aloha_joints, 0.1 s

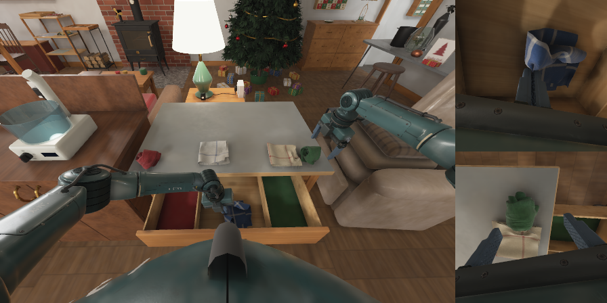R joints 73 46 -75 62 78 -79 -90, 590 -373 870, 12 2 -99, -96 -26 -12, 99. L joints 59 18 -101 77 -111 53 67, 423 13 670, 0 -22 -97, 1 -97 22, 3. Torso joints 389. Base. Head 0 45. Camera 111 0 1319, 71 0 -71, 0 -100 0
[1.033, 0.306, -1.767, 1.348, -1.938, 0.929, 1.163, 0.03, 1.271, 0.795, -1.316, 1.078, 1.362, -1.385, -1.571, 0.90, 0.389, 0.000, 0.000, 0.000, -0.001, 0.786]

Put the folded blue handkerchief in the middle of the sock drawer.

[1.015, 0.349, -1.762, 1.354, -1.928, 0.892, 1.123, 0.03, 1.271, 0.795, -1.316, 1.078, 1.362, -1.385, -1.571, 0.90, 0.389, 0.000, 0.000, 0.000, -0.001, 0.787]
